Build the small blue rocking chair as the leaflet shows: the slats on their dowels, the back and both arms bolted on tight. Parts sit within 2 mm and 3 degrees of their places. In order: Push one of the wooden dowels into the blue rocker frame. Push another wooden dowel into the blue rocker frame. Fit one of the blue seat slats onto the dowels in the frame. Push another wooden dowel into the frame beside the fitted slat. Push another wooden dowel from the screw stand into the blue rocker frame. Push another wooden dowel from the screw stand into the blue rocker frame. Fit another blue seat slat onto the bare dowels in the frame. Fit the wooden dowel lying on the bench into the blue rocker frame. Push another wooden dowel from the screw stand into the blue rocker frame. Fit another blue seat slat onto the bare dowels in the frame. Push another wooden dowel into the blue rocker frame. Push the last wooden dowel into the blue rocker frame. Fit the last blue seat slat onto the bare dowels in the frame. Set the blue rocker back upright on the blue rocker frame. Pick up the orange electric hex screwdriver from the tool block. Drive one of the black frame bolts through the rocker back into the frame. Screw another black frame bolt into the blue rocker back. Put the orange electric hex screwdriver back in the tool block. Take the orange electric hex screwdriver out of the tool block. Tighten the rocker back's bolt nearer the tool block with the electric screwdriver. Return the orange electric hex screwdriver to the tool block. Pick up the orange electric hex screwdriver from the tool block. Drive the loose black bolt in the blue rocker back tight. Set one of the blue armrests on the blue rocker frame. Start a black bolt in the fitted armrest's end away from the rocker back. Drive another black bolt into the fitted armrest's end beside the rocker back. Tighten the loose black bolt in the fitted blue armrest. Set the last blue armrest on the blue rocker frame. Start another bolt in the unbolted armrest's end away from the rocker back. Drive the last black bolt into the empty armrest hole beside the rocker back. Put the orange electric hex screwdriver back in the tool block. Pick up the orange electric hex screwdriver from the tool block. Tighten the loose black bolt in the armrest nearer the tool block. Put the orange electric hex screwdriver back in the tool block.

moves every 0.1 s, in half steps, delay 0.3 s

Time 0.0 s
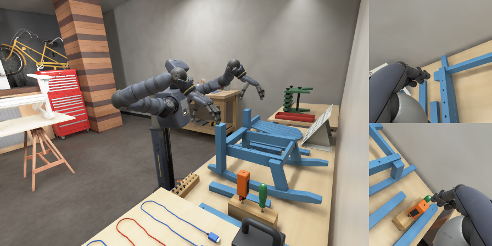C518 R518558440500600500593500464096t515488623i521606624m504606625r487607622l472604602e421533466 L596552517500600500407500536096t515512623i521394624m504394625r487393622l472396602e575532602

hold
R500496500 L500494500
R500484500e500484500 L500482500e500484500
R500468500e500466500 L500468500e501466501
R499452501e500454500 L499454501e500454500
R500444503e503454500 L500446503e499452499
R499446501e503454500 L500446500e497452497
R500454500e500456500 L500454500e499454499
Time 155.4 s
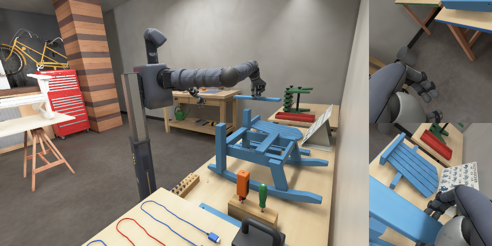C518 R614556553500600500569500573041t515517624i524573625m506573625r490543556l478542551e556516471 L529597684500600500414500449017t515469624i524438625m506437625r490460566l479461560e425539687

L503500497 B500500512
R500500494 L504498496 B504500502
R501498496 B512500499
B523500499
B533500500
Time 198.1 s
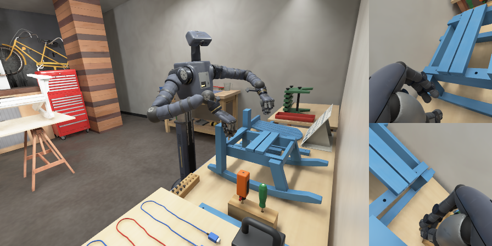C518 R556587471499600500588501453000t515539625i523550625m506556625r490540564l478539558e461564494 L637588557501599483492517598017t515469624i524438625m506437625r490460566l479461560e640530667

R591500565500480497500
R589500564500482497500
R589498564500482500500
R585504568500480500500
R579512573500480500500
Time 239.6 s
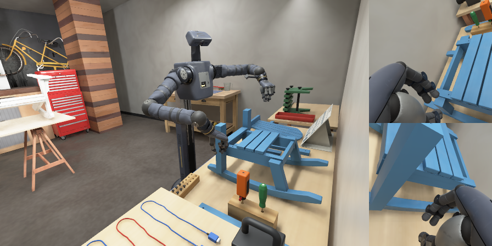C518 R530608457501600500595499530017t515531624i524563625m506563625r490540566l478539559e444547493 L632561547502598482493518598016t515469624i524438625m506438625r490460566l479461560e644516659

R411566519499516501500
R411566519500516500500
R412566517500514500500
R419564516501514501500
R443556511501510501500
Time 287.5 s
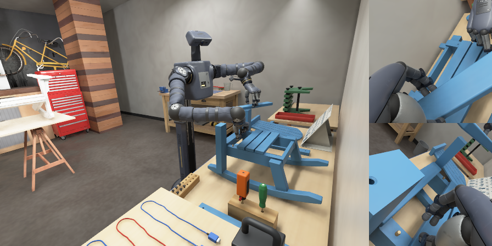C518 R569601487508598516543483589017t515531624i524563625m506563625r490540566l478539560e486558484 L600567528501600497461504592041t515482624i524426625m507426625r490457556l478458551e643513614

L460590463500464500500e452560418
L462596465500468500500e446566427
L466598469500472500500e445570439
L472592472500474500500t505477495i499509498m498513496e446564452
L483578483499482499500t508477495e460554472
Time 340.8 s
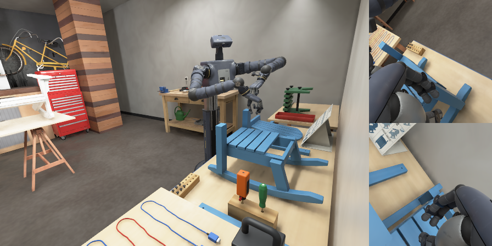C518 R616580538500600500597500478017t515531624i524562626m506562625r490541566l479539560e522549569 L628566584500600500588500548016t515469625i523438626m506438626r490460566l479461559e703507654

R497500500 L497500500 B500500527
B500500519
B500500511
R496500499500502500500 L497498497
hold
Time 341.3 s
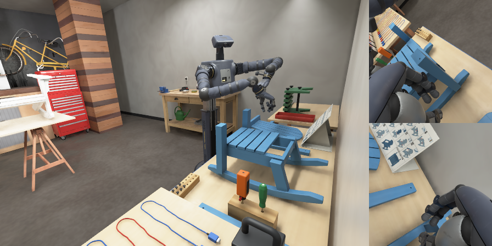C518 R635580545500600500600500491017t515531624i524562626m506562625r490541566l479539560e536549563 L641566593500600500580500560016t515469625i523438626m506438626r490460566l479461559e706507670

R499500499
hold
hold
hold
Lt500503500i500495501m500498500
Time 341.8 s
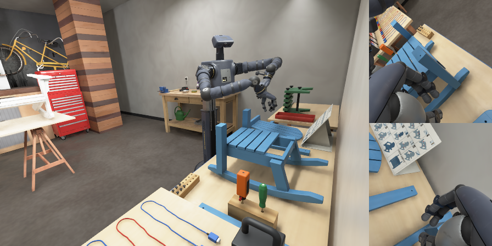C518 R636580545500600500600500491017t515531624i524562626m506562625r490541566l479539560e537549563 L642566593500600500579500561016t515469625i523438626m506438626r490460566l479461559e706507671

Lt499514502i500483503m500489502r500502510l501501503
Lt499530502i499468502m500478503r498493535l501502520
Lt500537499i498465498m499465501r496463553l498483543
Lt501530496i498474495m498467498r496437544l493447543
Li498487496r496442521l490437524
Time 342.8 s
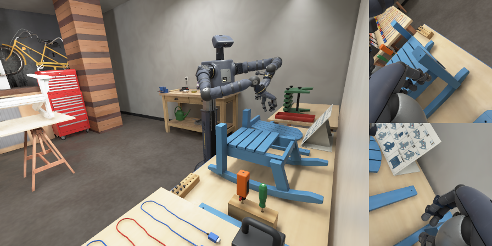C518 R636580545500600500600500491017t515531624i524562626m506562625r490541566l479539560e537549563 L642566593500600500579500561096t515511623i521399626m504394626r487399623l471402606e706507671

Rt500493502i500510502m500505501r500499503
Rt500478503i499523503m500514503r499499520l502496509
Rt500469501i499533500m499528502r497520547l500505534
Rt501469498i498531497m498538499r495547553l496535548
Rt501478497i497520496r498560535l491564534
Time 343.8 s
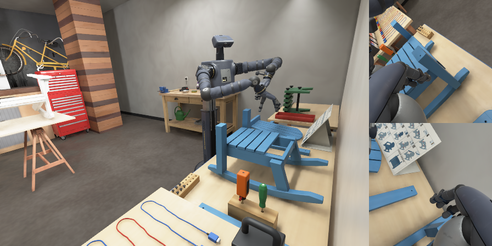C518 R636580545500600500600500491096t516491624i521605625m504605626r487598623l471596607e537549563 L642566593500600500579500561096t515512623i521399626m504393626r488394622l472397603e706507671

hold
hold
hold
Rl500503498 Le501526499
Le504552501
Re499498499 Le503560503
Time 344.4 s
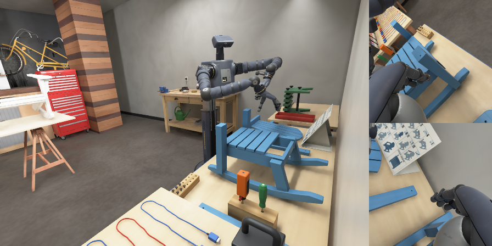C518 R636580545500600500600500491096t515488623i521605624m504606626r488606622l472601604e537549563 L642566593500600500579500561096t515512623i521399626m504393626r488394622l472397603e706507671

Le501562504
Le497562500
Le494562500
Le490560496
Le492542497
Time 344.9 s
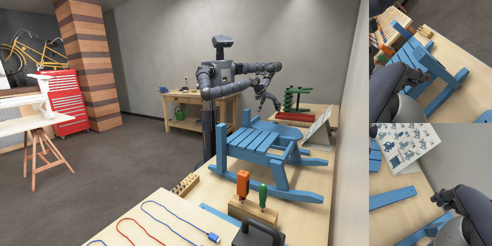C518 R636580545500600500600500491096t515488623i521605624m504606626r488606622l473601604e536549563 L642566593500600500579500561096t515512623i521398626m504393626r488394622l472397603e707522671

hold
hold
hold
hold
hold
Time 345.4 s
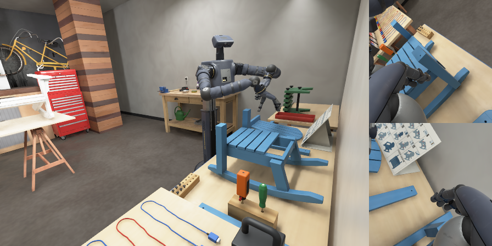C518 R636580545500600500600500491096t515488623i521605624m504606626r488606622l473601604e536549563 L642566593500600500579500561096t515512623i521398625m504393626r488394622l472397603e705530671

R506514520501504501500t500505501i500497501m500498500r500499500l499498501 L510506507504490504500t500496502i500499500m500502500r500502500l500502501
R510532541503510500500t500514501i500486501m500490499r500490500l500490504 L520514517508480508500t500484502i500508500m500510500r500510500l500508504
R517548562504516501500t500516501i500484501m500488500r500489500l500489505 L530520524511474511500t500483502i500510500m500512500r500512500l500510505
R520554574506518500500t500513500i500488500m500488500r500489499l500489503 L534522528516470513500t500487500i500510499m500511499r500512500l500511504
R521558581506518500500t500511500i500490500m500488500r500489500l499495500 L534522528517468514500t499491499i500509499m500511499r500512500l500512502
R521560581507520501500t500506500i500495500m500488500r500489500 L534524528516468513500t499490500i500511500m500512500r500512500l500511501
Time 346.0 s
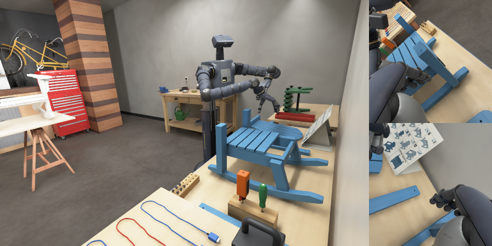C518 R638586553500600502599501485081t515500624i521593626m504598625r488598622l473590609e537553565 L645569596495600505572500570081t516499625i521406626m504402626r488402622l472405607e707532676

R521562581507520501500t500505500i500495500m500495500r500495500 L534524528516468513500t500488500i500513500m500512500r500512500l500510500
R521562581507520501500t500501500i499500500r500495500 L535526530516468513500t500495500i500511500m500512500r500511500l500505500
R521560581506520500500t500503500i500499500 L535524530514468514500t500497500i500505500m500505500r500505500l500504500
R521560581506520500500t500501500i500499500m500497500 L534524528514468514500t500498500i500503500m500505500r500505500
R521562581507520501500t500501500m500499500 L534524528517468514500t500497500m500503500r500502500l500501500
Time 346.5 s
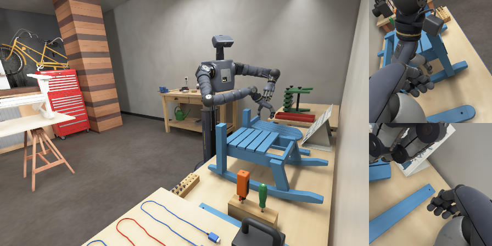C518 R644602574500600508594503467060t515510624i521584625m504585625r488586622l472585609e541565572 L654575604479597516548496587049t515484625i521422625m504419625r488420622l472421609e710534689

R521562581507520501500t500501500i500498500m500498500 L534526528517468514500t500497500i500503500m500502500
R521562581507520501500t500499500i500499500m500499500 L535524530516468513500t501487498i500508499m500504500
R521560581506520500500 L535524530516468513500t500496499i500502500m500501500
R521560581506518500500t500499500 L535524530516468513500t500502500i501498500
R520562579507518501500 L534526531516468513500e500492540
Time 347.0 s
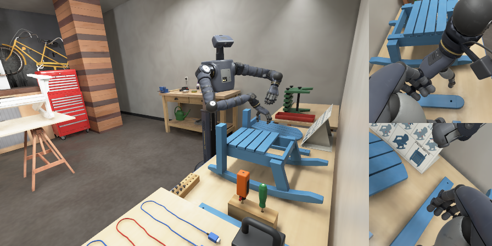C518 R650618596501599515587506451057t515511624i521582625m504584625r488584622l472585609e549578586 L662581612462590520522487597039t515480624i520427625m504424625r488424622l472423609e711535701

R518562578506520503500 L534526531516468513500e500488540
R517558568504518501500 L534524528517468514500i500499500
R511552545503510500500 L534526531517468514500
R504546518 L534526531516466513500
R500528503 L533524530516466513500
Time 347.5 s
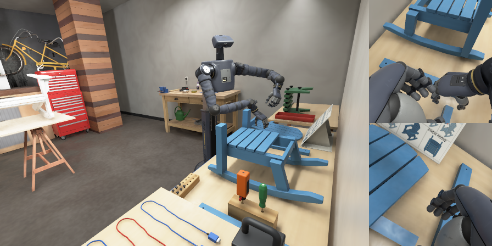C518 R655634616503598519577510437058t515511624i521582625m504583625r488584622l472585609e556588603 L671588620445581519495474596041t515481624i521425625m504425625r488424622l472423609e711534712

L533524530516468513500
R500500500500502500500 L534526531514468514500
L534526531514468514500
R499500501500500500500 L534526531516468513500
L534524531516468513500
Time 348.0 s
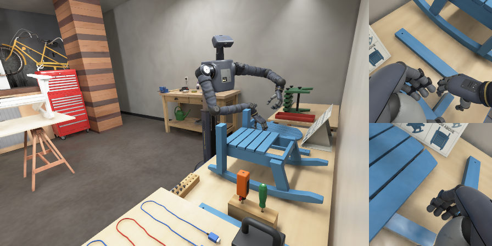C518 R656641619503598520576511435058t515511624i521582625m504583625r488584622l472585609e556589606 L680594627431571511471459586041t515481624i521425625m504425625r488424622l472423609e709532722

L533524532516468513500
L533526532517468514500
L533526532517468514500
L533526532516468513500
L533524532516468513500
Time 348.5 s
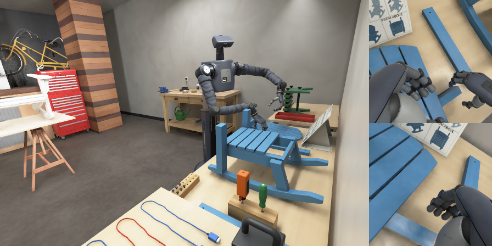C518 R656641619503598520576511435058t515511624i521582625m504583625r488584622l472585609e556590606 L688600635421561498454442567041t515481624i521425625m504425625r488424622l472423609e707531729

L531524531516468513500
L531524531516468513500
L531524534516468513500
L531526534514468514500
L530524532514468514500
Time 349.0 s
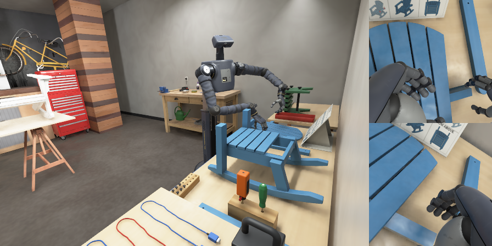C518 R656641619503598520576511435058t515511624i521582625m504583625r488584622l472585609e556590606 L697607643417552482445428543041t515481624i521425625m504425625r488424622l472423609e706529734

L530524532517468514500
L533524532517468514500
L531524531516468513500
L530524532516468513500
L530524532516468513500
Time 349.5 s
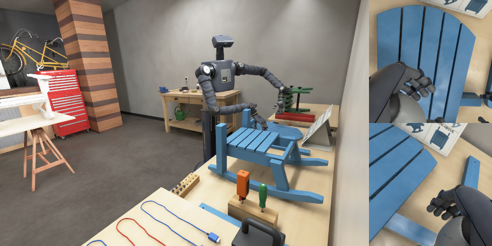C518 R656641619503598520576511435058t515511624i521582625m504583625r488584622l472585609e556590606 L705613651418545464447417515041t515481624i521425625m504425625r488424622l472423609e705529737

L530524532516468513500
L530524532517468514500
L530524532517468514500
L528524531516468513500
L527524532516468513500
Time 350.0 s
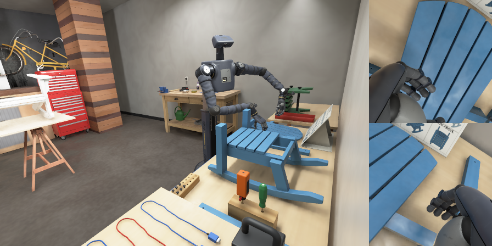C518 R656641619503598520576511435058t515511624i521582625m504583625r488584622l472585609e556590606 L714619659426542447457410488041t515481624i521425625m504425625r488424622l472423609e704529738

L528522531516468513500
L528522531516468513500
L528524531514468514500
L527526530514470514500e503506489
L520534520511478508500
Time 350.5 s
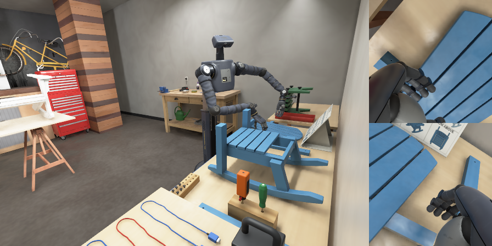C518 R656641619503598520576511435058t515511624i521582625m504583625r488584622l472585609e556590606 L722626667439543433476410465041t515481624i521425625m504425625r488424622l472423609e704530738

L511540508506488503500
R500500500 L501530504
hold
hold
hold
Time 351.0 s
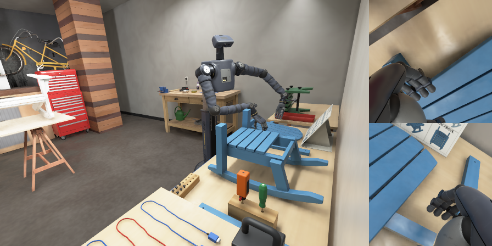C518 R656641619503598520576511435058t515511624i521582625m504583625r488584622l472585609e556589606 L727634671448544427489411455041t515481624i521425625m504425625r488424622l472423609e705534734

hold
hold
R501498499
hold
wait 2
R500522500e501500499 L499528499
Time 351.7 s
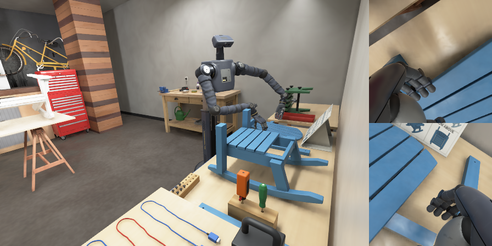C518 R656641619503598520576511435058t515511624i521582625m504583625r488584622l472585609e556589606 L727634672448544427488412455041t515481624i521425625m504425625r488424622l472423609e705534734

R500544500 L499554496
R500552500 L499570496
R500548500 L501572496
R499546499 L496566493
R497542500 L491552489
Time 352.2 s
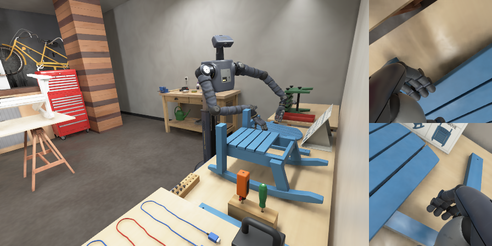C518 R656648619503598520576511435058t515511624i521582625m504583625r488584622l472585609e557590607 L727643671448544427489411455041t515481624i521425625m504425625r488424622l472423609e704541729

R496538501 L489530483
R499534501 L486510477
R500520500 L490502484
R500506500 L496500493
hold
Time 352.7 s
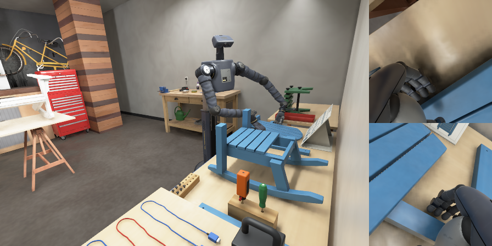C518 R656659619503598520576511435058t515511624i521582625m504583625r488584622l472585609e557591611 L724655667448544427488411455041t515481624i521425625m504425625r488424622l472423609e703550723

hold
Rt500504500i500496500m500496500r500496500l500494500 Lt500496500i500504500m500504500r500504500l500504500
Rt500505500i500495500m500495500r500495500l500493500 Lt500495500m500505500r500505500l500505500
Rt500505500i500495500m500495500r500495500l500493500 Lt500495500i500504500r500505500l500505500
Rt500504500i500495500m500495500r500495500l500493500 Lt500496500i500504500m500505500r500505500l500505500
Rt500504500i500495500m500495500r500495500l500493500 Lt500496500i500504500m500505500r500505500l500505500
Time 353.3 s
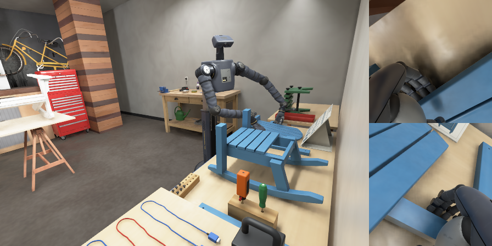C518 R656660619503598520576511435052t515513624i521579625m504580625r488581622l472581609e558591611 L724655667448544427488412455036t515479624i521428625m504428625r488427622l472426609e703550723

Rt500504500i500495500m500495500r500495500l500494500 Lt500496500i500504500m500505500r500505500l500505500
Rt500504500i500495500m500495500r500495500l500494500 Lt500496500i500504500m500505500r500505500l500505500
Rt500504500i500495500m499495500r500494500l501494500 Lt500496500i500504500m500505500r500505500l500505500
Rt500504500i500495500m499495500r500494500 Lt500496500i500504500m500505500r500505500l501500500
Rt500504500i500495500m500495500r500494500l500495500 Lt500495500i500504500m499500500r500500499
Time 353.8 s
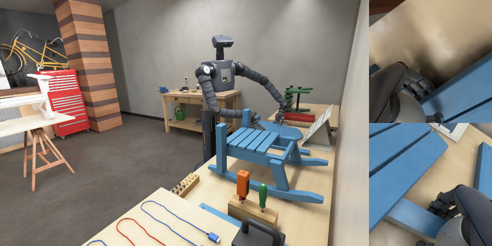C518 R656660619503598520576511435039t515519624i521572625m505573625r488573622l472571609e558591611 L724655667448544427488412455024t515473624i521434625m504435625r488434622l472433609e703550723

Rt500504500i500495500m500494500r500494500l500496500 Lt500495500i500504500m500499500r500499499
Rt500504500i500499500m500500499r500500499l500496500 Lt500495500i499500500
Rt500501500i500498500m500499500r500498499l500498500 Lt501485495i499508497m500506498r500502499l500501500
Rt501518495i500490497m500495498r500496499 Lt503470486i499517493m500511496r500504499
Rt503534487i499481493m501489496r500496499 Lt506459476i499525489m500515493r500507498l500503500
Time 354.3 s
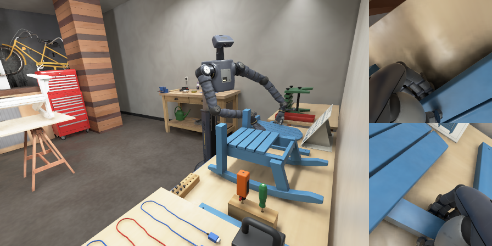C518 R656660619503598520576511435029t515523625i521567626m504567626r488567622l472563609e558591611 L724655667448544427488411455016t515468625i521437626m504436626r488435621l473433609e703550723

Rt505544479i499475490m501486494r500494498 Lt506461478i499524490m501514494
Rt505542480r500493498 Lm501514494r501507498l500504499
Rt505543479i499475490m500486495l500499500
Li503525490
Li504525489
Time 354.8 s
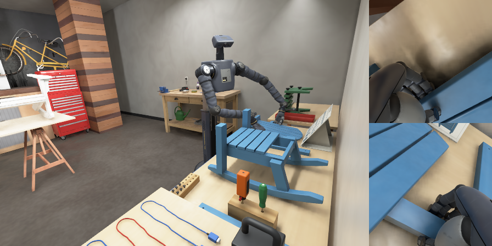C518 R656660619503598520576511436025t515526624i521565625m504567625r487567621l472563609e557591611 L724655666448544427488411456011t515464623i516438625m504438625r487436621l472433609e703551723

Rr501493498
R499496499 L501496501
R496480501 L496478504
R492460506e490498484 L493458507
R490440507499500499500 L493438510e513444533
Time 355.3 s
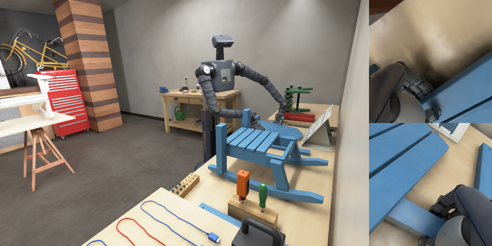C518 R656660619503598520576510436025t514526624i518566625m503567625r487567622l472562609e557591611 L724655666448544427488411456011t515464623i518438625m504438625r488436621l473434609e703550723

R487428507497500497500 L492424511499498499500t504464480m501515493r500507498
R487426507494502492500 L489416511493498493500
R487430507489502486500 L490412510489500486500
R490432507484502482500 L490410510484500482500
R490432507482502479500 L490408510482498479500
